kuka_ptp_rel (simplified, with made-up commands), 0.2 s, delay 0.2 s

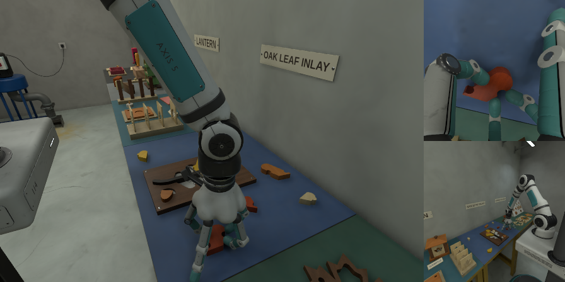R joints 21 31 120 0 29 11, 477 -159 18, 0 0 -100, 85 -53 0, 32, tips 0 -24 133, 99 -32 141, 14 20 133, -13 20 133, -98 -32 141. Torso joints 706. Base. Camera 330 -461 439, 35 80 -48, 92 -40 -1

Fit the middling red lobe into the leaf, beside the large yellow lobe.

PTP_REL {A1 -0.97, A2 -2.30, A3 0.67, A4 -0.03, A5 1.63, A6 1.00}
GRIP(17.2)
SET_index({index_x -1.3, index_y 0.4, index_z 0.3})
SET_middle({middle_x 1.1, middle_y -0.3, middle_z -0.2})
